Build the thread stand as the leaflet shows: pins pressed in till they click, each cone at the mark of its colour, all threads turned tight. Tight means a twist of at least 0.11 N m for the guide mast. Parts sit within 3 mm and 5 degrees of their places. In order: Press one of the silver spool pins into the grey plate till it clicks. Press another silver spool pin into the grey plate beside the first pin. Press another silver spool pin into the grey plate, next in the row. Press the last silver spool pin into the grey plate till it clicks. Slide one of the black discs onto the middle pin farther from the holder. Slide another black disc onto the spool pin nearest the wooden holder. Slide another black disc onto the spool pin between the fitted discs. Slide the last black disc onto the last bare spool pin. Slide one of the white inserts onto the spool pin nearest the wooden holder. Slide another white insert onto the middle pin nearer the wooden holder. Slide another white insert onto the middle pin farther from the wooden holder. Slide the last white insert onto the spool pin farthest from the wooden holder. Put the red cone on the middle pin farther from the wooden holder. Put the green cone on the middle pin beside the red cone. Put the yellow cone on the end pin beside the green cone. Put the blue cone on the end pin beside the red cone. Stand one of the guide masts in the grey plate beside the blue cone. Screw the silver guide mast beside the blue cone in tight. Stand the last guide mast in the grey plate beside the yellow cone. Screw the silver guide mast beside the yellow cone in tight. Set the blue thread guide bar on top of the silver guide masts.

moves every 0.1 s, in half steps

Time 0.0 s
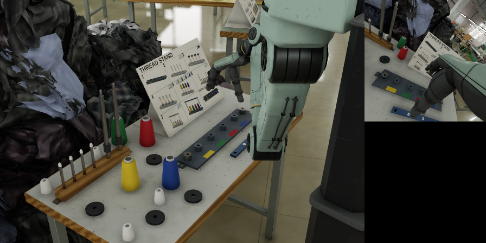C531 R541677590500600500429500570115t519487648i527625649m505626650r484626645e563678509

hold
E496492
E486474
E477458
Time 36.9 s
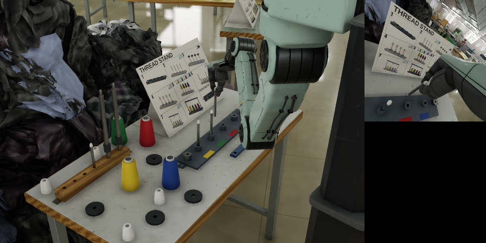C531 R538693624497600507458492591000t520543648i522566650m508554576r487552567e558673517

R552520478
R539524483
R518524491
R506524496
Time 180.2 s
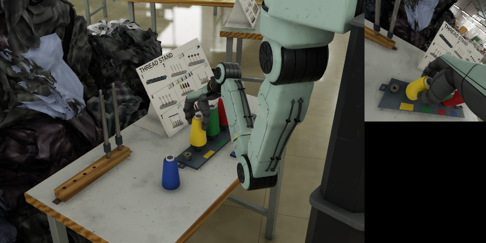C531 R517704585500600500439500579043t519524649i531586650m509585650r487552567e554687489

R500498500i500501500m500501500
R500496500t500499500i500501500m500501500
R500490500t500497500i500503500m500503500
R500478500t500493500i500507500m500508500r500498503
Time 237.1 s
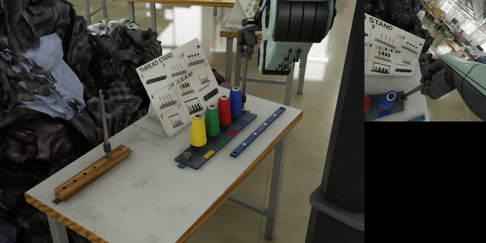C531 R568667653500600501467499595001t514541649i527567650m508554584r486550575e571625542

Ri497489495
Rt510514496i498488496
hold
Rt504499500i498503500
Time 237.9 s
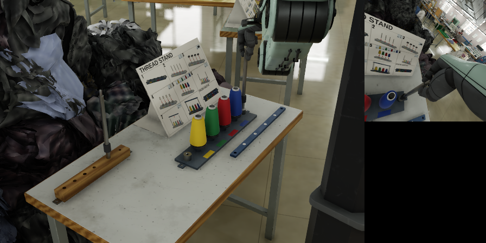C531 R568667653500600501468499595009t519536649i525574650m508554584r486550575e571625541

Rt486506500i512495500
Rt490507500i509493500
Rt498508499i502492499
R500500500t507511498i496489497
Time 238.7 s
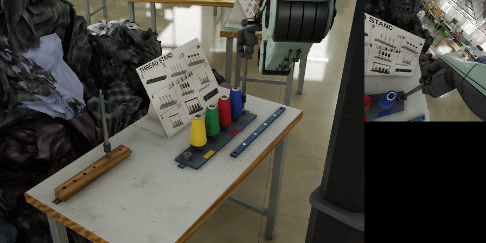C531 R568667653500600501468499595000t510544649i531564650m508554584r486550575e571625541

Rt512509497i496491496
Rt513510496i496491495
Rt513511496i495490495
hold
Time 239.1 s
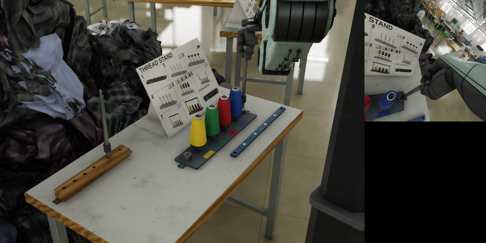C531 R568667653500600501467499595002t515540648i526568650m508554584r486550575e571625542

Rt511514496i497488496
hold
Rt504500500i498501500
Rt503497499i499504499
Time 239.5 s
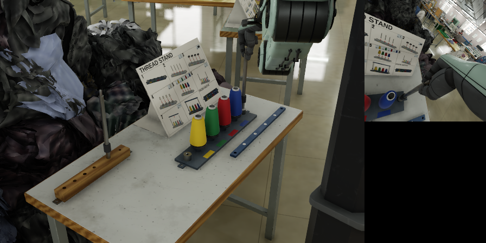C531 R568667653500600501467499595004t520539649i522570650m508554584r486550575e571625542

Rt502496499i499505499
Rt497497500i502503500
Rt491500500i508500500
Rt487504500i512496500
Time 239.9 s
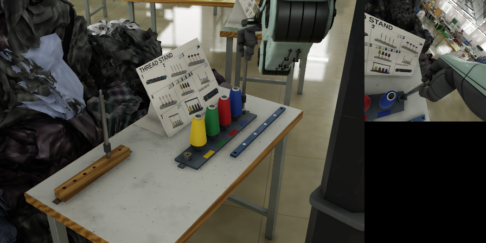C531 R568667653500600501468499595008t515536648i527573650m508554584r486550575e571625541

Rt488507500i511493500
Rt495508500i505493500
Rt503510499i498490498
Rt510513498i494487496
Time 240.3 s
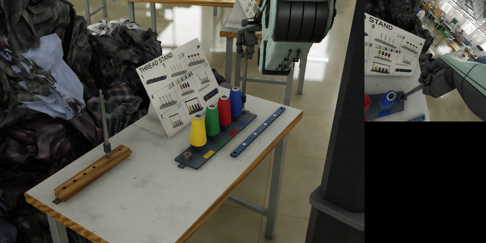C531 R568667653500600501468499595000t509544648i533564649m508554584r486550575e571625541

Rt512509499
Ri496492497
Rt512508498i496492497
Ri495492496
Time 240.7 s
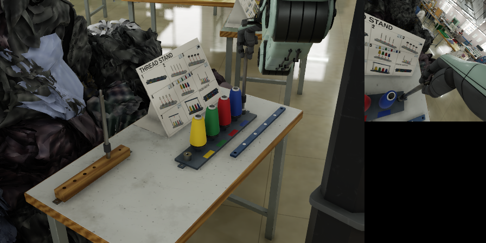C531 R568667653500600501468499595000t511543649i531565650m508554584r486550575e571625541

Rt512510497
Rt512511496i495491495
Rt513513495
Ri497488495
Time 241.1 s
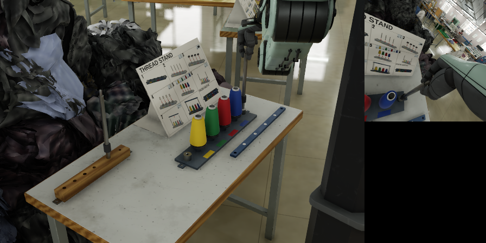C531 R568667653500600501467499595002t516540649i525568650m508554584r486550575e571625541

Rt510515495
Rt505500499i498501500
Rt503498499i498503500
Rt503496500i499505500
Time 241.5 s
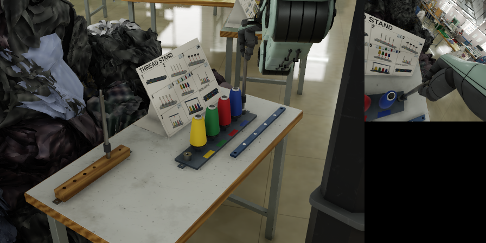C531 R568667653500600501468499595006t521538648i522571650m508554584r486550575e571625542

Rt499497500
Rt493499500i505501500
Rt488503500i511497500
Rt487506500i513494500
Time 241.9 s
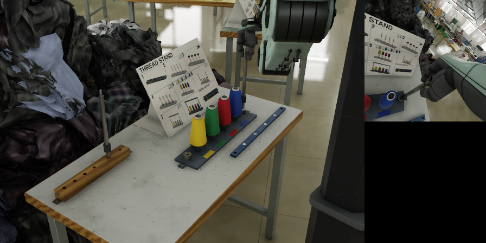C531 R568667653500600501468499595007t512537648i530572650m508554584r486550575e571625541

Rt492507500i508493500
Rt500509500i500492499
Rt508512499i495488497
Rt511513498i494487496
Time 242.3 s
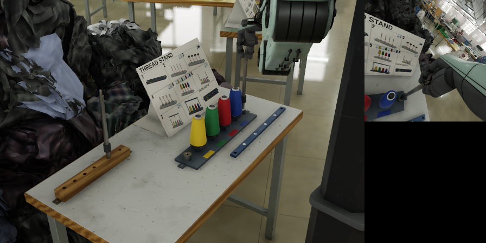C531 R568667653500600501468499595000t509545649i533563649m508554584r486550575e571625541

Rt512508499i496492497
Rt511508498i496492496
Rt512509498i496492496
Rt512510497i495491496
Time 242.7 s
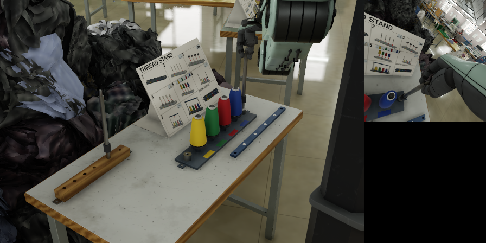C531 R568667653500600501468499595000t511543649i530565650m508554584r486550575e571625541

Rt512511496i495491495
Rt513512495i495490495
Ri496489495
Rt511514495
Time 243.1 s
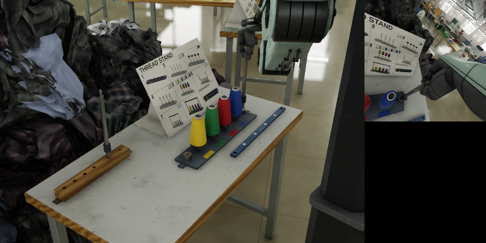C531 R568667653500600501467499595003t518540649i523569650m508554584r486550575e571625541

Rt509515495
Rt503499500i499502500
Rt502496500i499505500
hold
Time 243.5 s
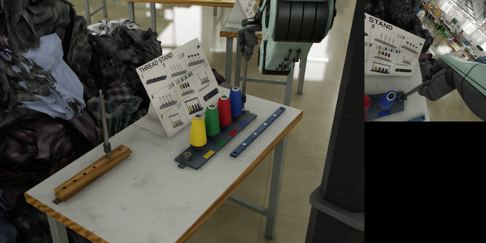C531 R568667653500600501468499595007t521537649i521572650m508554584r486550575e571625541

Rt496498500i503502500
R500502500t490501500i509499500
Rt486505500i512495500
Rt489507500i511494500
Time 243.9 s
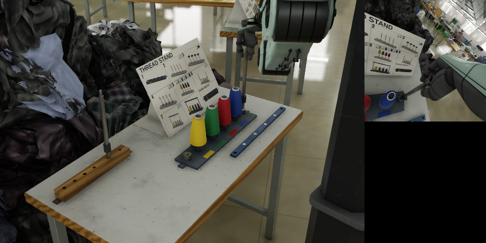C531 R568668653500600501468499595004t509539649i532570650m508554584r486550575e571625541

Rt497508499i504493499
Rt505511499i497490498
Rt510513498i493487496
Rt512509499i495491497
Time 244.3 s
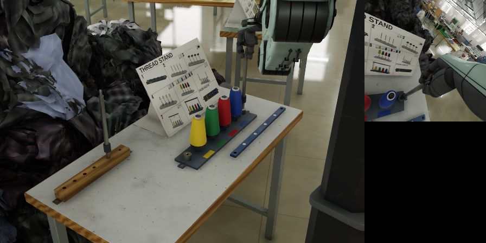C531 R568667653500600501468499595000t509545648i532564649m508554584r486550575e571625541

Ri496492497
Rt512508498
Rt512509497i496492496
Rt513510496i496491495
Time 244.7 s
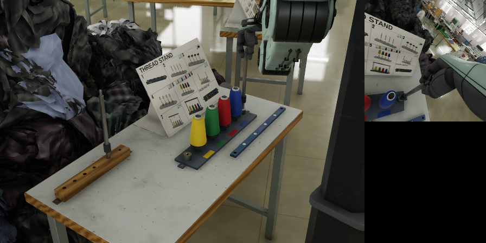C531 R568668653500600501467499595000t512543649i529566650m508554584r486550575e571625542

Rt513511496i495490495
Rt512513496
Rt511514496i497488496
Rt510515495
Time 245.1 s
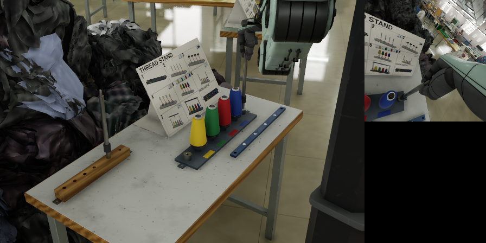C531 R568668653500600501467499595003t518540649i523569650m508554584r486550575e571625542

Rt505500499i498501500
Rt503497500i499503500
Rt502496500i499505500
Rt498497500i501503500
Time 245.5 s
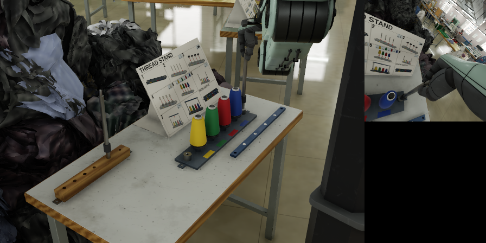C531 R568668653500600501468499595008t522536649i521573650m508554584r486550575e571625541

Rt492500500i507501500
Rt487504500i512497500
Rt487507499i512494499
Rt493508499i506493499
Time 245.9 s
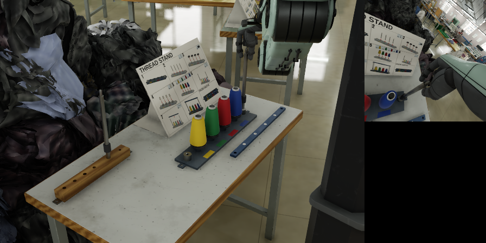C531 R568668653500600501468499595002t508541648i534569650m508554584r486550575e571625541

Rt502509499i499491498
Rt509512499i495488497
Rt511512498i494487496
Rt512508499i496492497
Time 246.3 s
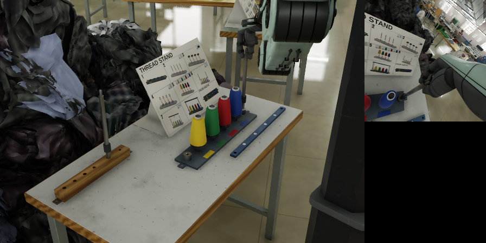C531 R568667653500600501468499595000t509545648i532563649m508554584r486550575e571625541

Ri496492497
Rt512508498i496492496
Rt512510497i495492496
Rt513511496i495491495
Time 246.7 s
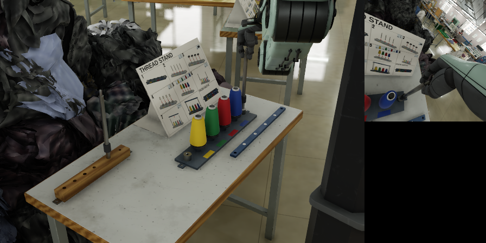C531 R568667653500600501467499595000t512542649i528566650m508554584r486550575e571625542

Rt513512496
Rt513513495i497488495
hold
Rt510515495i499487496
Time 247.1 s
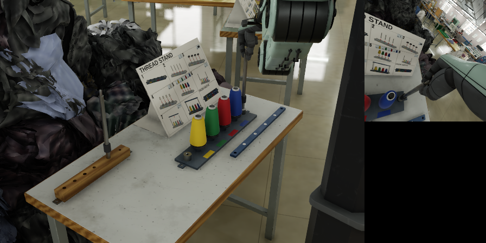C531 R568668653500600501468499595003t519540648i523569650m508554584r486550575e571625542

Rt504499500i498503500
Rt503496500i499505500
Rt501496500
Rt495498500i505502500
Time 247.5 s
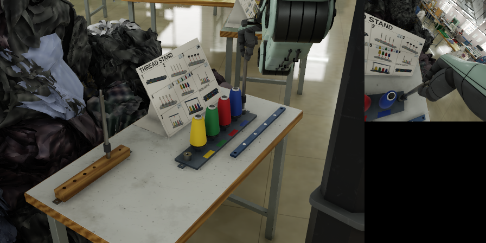C531 R568668653500600501468499595009t522536649i521573650m508554584r486550575e571625541

Rt488502500i510498500
Rt486506500i513495500
Rt490507500i509493500
Rt499509499i502492499
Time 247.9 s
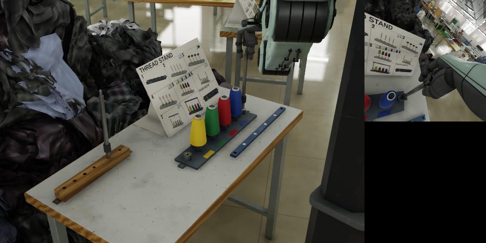C531 R568668653500600501468499595000t507542649i535568650m508554584r486550575e571625541

Rt507511498i496489497
Rt510513498i493487496
Rt511508499i495492497
Rt511508499
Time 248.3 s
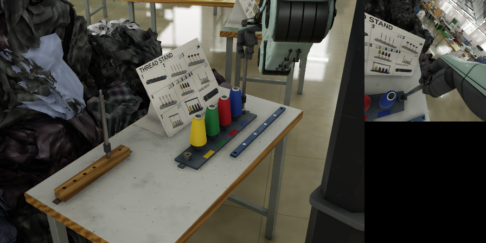C531 R568667653500600501468499595000t509544649i531564650m508554584r486550575e571625541

Rt512508498i496492496
Rt513509497
Rt513510496i496491495
Rt513512496i496490495
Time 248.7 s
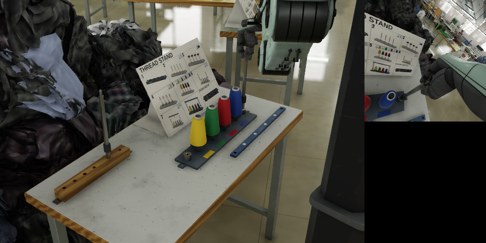C531 R568668653500600501467499595000t514541648i528567649m508554584r486550575e571625542

Ri496489495
Rt511514496i497488496
Rt510515495
Rt504499499i498501500
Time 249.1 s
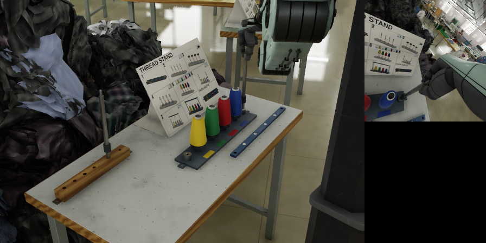C531 R568668653500600501468499595003t520540649i522569650m508554584r486550575e571625542

Rt503496499i499504499
Rt502496500i499505500
Rt497498500i502503500
Rt491500500i508500500
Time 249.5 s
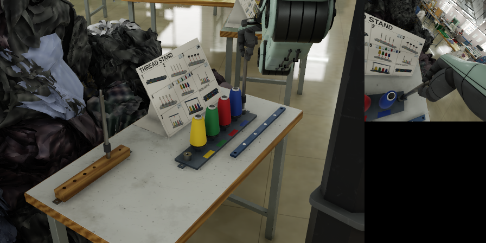C531 R568667653500600501468499595009t520536648i523574650m508554584r486550575e571625541

Rt486504500i512496500
Rt488507500i511494500
Rt495508499i505493499
Rt504511499i498490498
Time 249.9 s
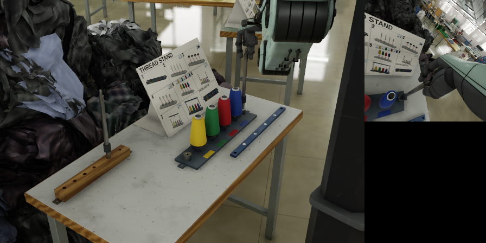C531 R568668653500600501468499595000t507543648i535567649m508554584r486550575e571625541

Rt510513498i494487496
Rt512509499i494490497
hold
Rt511508498i496492497
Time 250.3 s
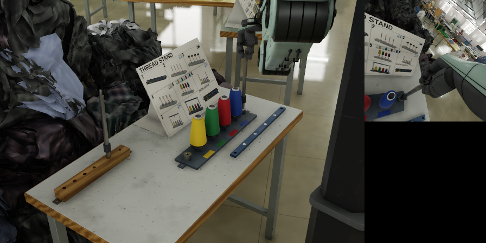C531 R568667653500600501468499595000t510544649i531565650m508554584r486550575e571625541

R500502500t512509497i496491496
Ri496491496
Rt513512496i496490495
Ri496490495
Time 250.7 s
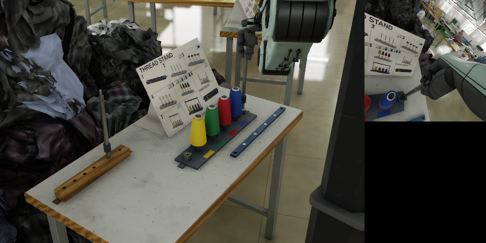C531 R568668653500600501467499595001t514541649i527567650m508554584r486550575e571625542

Rt512514495
Ri498488495
Rt505500500i497501500
R498500499t503498500i498503500
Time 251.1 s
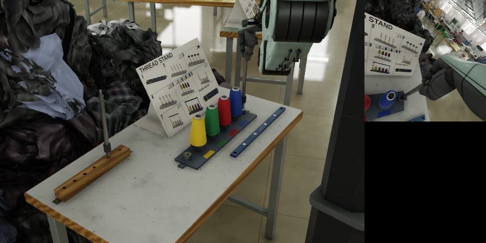C531 R568668653500600501468499595004t520539649i521570650m508554584r486550575e571625541

Rt502496500i499505500
Rt500497500i501503500
Rt494498500i506501500
Rt488503500i511497500
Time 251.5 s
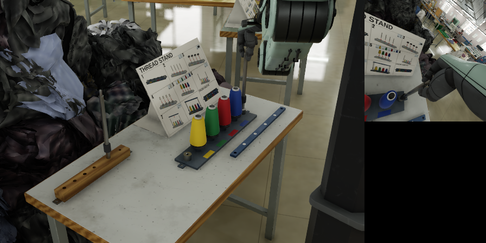C531 R568668653500600501468499595009t518536649i525573650m508554584r486550575e571625541

Rt486506500i512494500
Rt492508499i508493499
Rt500509499i500491498
Rt508512498i495488497
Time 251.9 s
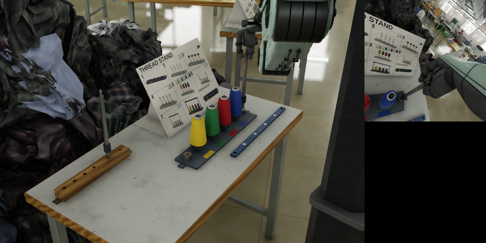C531 R568668653500600501468499595000t508544648i534564649m508554584r486550575e571625541

Rt511513498i494487496
Rt512508499i496492498
Ri496492497
Rt512509498i496492496
